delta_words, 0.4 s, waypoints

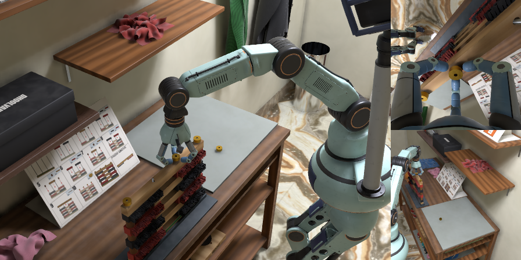R -69 1005 1141, -1 100 -1, -95 0 33, 31, tips 0 -24 133, 20 11 133, -21 12 132. Base. Camera 1289, 0 61 79, 100 1 0

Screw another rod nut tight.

R ccw 51 tipleft 1 open 1t500500500i500500500m501499500 B500500500
